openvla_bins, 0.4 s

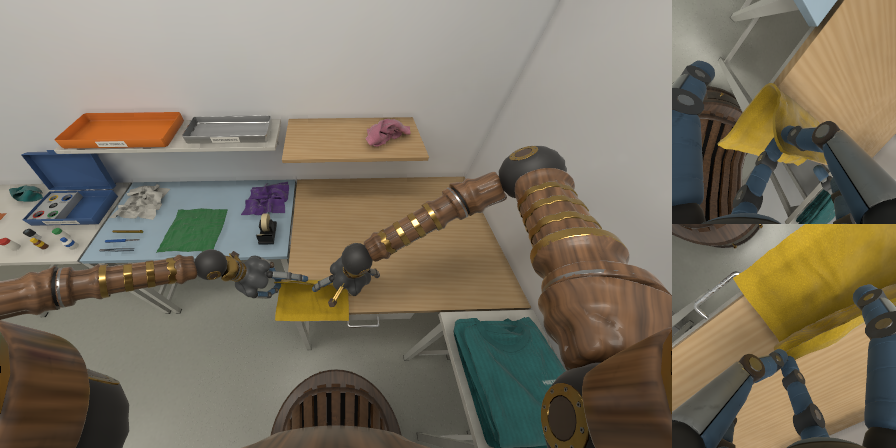R 39 209 898, -6 42 91, -23 -89 40, 0, tips 0 -7 181, 115 0 177, 1 6 182, -116 0 177. L -213 212 902, 44 36 82, -2 -91 42, 0, tips 0 9 177, 116 0 177, -1 -10 177, -116 0 177. Base. Head 0 52. Camera 1730, 0 -61 -79

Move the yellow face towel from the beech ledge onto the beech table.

128 150 123 141 125 130 0 128 128 128 128 128 128 128 128 128 128 128 128 128 148 124 143 127 129 0 128 128 128 128 128 128 128 128 128 128 128 128 128 128 128 128 128
